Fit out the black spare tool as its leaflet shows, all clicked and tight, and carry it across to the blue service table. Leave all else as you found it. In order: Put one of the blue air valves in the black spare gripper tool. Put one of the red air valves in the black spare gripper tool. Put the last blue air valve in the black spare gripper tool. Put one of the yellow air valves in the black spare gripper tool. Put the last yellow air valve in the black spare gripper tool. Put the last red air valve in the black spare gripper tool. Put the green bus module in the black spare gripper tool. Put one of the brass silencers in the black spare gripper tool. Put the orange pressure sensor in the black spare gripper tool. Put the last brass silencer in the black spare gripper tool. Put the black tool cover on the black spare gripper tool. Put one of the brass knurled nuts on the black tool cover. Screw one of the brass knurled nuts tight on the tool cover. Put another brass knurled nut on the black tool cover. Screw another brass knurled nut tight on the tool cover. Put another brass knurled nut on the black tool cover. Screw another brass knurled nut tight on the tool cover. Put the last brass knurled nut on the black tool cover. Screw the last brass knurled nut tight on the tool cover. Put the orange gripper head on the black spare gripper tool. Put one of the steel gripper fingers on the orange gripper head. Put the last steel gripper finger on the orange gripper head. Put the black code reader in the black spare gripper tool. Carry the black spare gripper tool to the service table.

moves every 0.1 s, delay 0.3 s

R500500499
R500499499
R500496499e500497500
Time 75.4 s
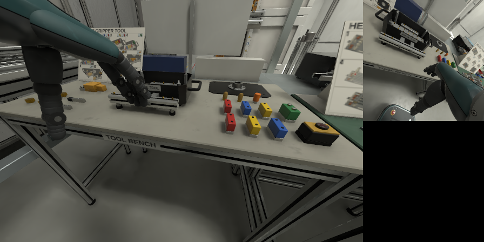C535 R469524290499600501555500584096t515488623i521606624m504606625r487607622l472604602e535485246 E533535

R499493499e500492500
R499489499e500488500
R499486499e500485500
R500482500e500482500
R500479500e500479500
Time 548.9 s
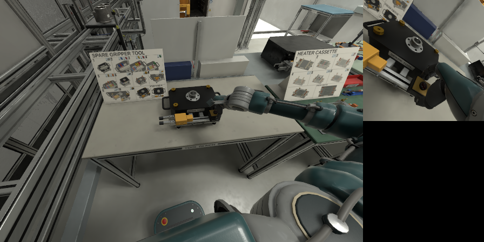C552 R545617356497600504489496599053t515513624i524580625m506582625r490542559l478540553e615556281 E483552

R499490499r500500502l501500502
Rl501500501
hold
hold
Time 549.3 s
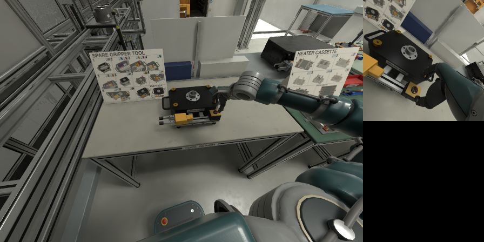C552 R545604357497600505489495599052t515513624i524580625m506580625r490540565l478539558e616555280 E483552

Rt516508501i500511500m500504501r500500501
Rt541528494i501528496m500519503r500500516l500498505
Rt552550478i502548483m499545496r497526548l497507528
Rt536565461i502545477m498560481r491578546l487540544
Rt496567455r493597514l479576523
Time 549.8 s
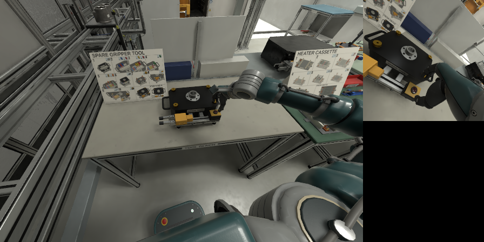C552 R545604356497600504489495599052t519515625i524583625m506581626r490540566l479539559e616555280 E483552

Rt484544469i500511491r496575483l484570500
Rt488516489i500507493m500509491r501522489l493536489
Rt497502499i500497502m500502498r501504497l498509493
Rt503497502i498474511m500483509r501490506l500500499
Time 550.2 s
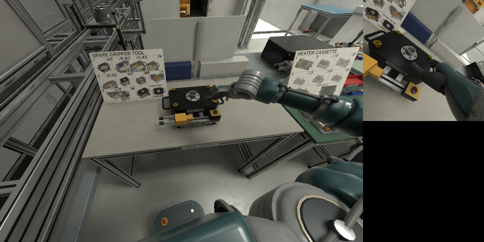C552 R545604356497600504489495599039t573585587i526636605m505642613r482611619l464578605e616555280 E483552

Rt504496503i497451510m500455514r502471509l504486506
Rt503495504i498454500m500445504r503452504l508467506
Rt504496502i499469492m500458494r503455495l508461498
Rr502475493l505473494
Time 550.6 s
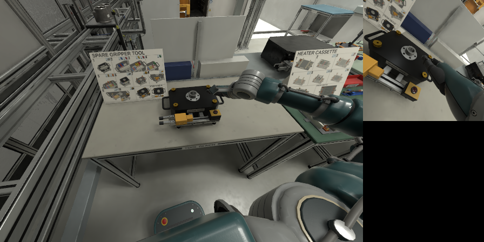C552 R545604356497600504489495599021t560602575i526631607m504644610r483635607l458615592e616555280 E483552

Rt502498501m500493496
Rr500497498l501495497
R499498499
R496492500500497499500
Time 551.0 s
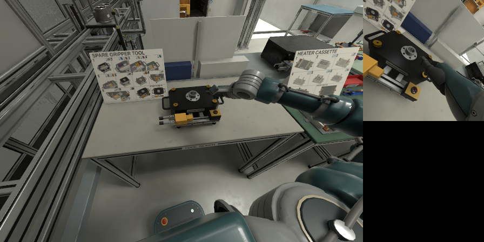C552 R545604356497600504489495599000t564597578i523581605m505587612r487582608l467574594e616555280 E483552

R491486501499493497500
R482486505497489496500
R473491508496485495500
R469496509495483494500
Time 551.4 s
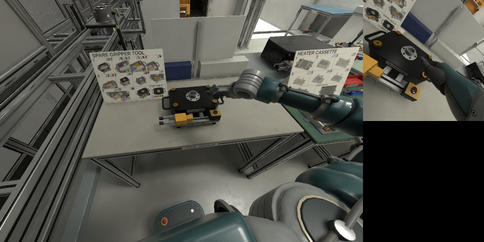C552 R545603357497600504488496599000t565595579i523580605m505585611r487579606l468569591e616555280 E483552

R470498508495483493500
R471499508496483493500
R472499508496483494500
R472500507496483494500
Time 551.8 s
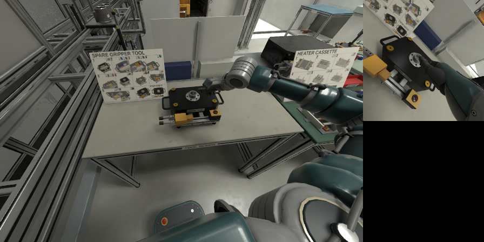C552 R536599359504600499469502595000t565595579i523580605m505585611r487579606l468569591e610555290 E483552

R472500507495483494500
R471500507495483494500
R471499508496483494500
R472499508496483494500
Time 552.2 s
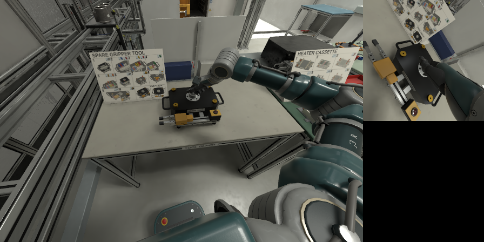C552 R525599363514599495448512584000t565595579i523580605m505585611r487579606l468569591e601555302 E483552

R472499507496483494500
R472500507496483494500
R471500507496483494500
R472500507495483494500
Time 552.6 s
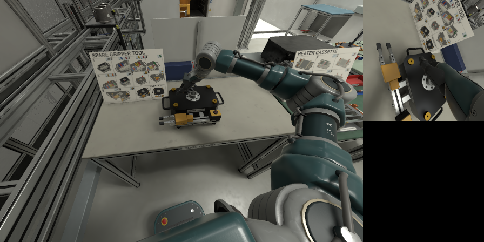C552 R514599366525597493431523568000t565595579i523580605m505585611r487579606l468569591e590555312 E483552

R472500507495483494500
R472500507496483494500
R472499507496483493500
R472499507496483493500
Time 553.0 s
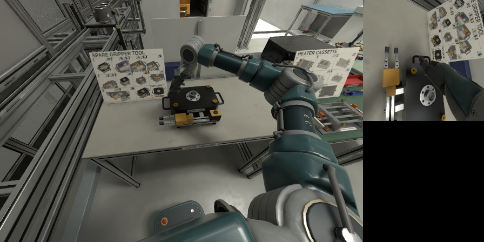C552 R503599370535594494419533548000t565595579i523580605m505585611r487579606l468569591e576554320 E483552

R471499507496483494500
R471500507496483494500
R472501506496483494500
R474506505496483494500
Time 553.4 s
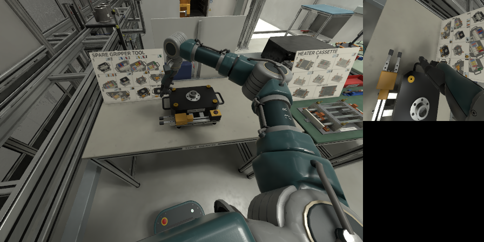C552 R493599373544590497414544525000t565595579i523580605m505585611r487579606l468569591e560553326 E483552

R477512504496484494500
R483526503497488496500
R489536502499494498500
R496535500500498499500
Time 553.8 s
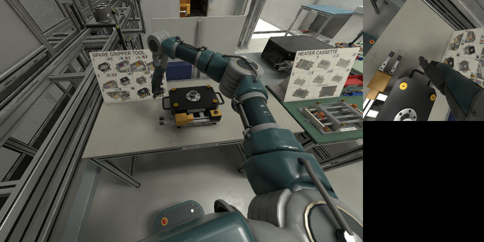C552 R482600376552586503414552501000t565595579i523580605m505585611r487579606l468569591e542553328 E483552

R498526499e493498500
R499515498
R500505499
R499502498
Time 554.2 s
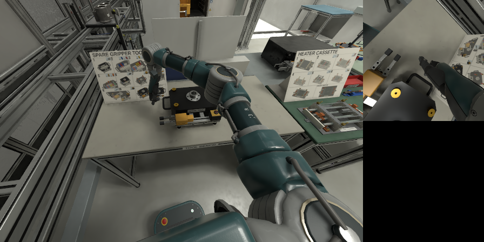C552 R477612378555583506417555490000t565595579i523580605m505585611r487579606l468569591e532558328 E483552

hold
hold
hold
R500509498
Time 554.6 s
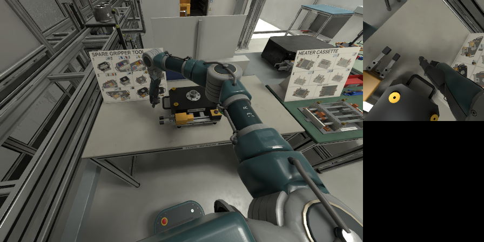C552 R477615378555583507417555490000t565595579i523580605m505585611r487579606l468569591e532556328 E483552

R500518498
R500524499
R500524499500501500500
R500524498
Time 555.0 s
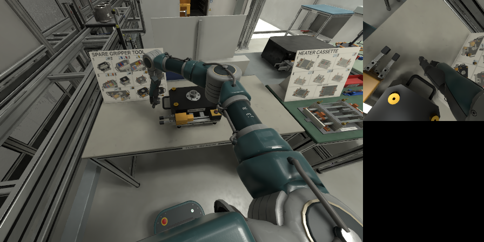C552 R477618378555583507417555490000t565595579i523580605m505585611r487579606l468569591e532556328 E483552

R501523499500501500500
R507519499
R513514500i499492496m500491496r500492496l501493496
R518508501500500500500i499487493m500485493r501486492l501489493
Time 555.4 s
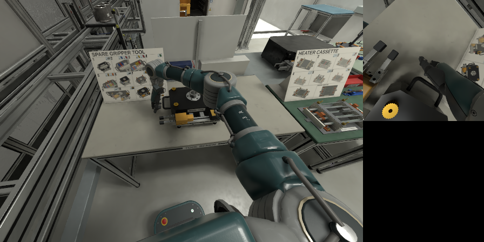C552 R477628378555583506417555491000t565595579i523580605m505585611r487579606l468569591e531562328 E483552

R517503501i500487493m500486492r501487492l501490493
R511499500i500489491m500488491r501488491l501491492
Ri500491491m500490490r500490490l501492492
Ri500492490m500491489r500491490l501494491
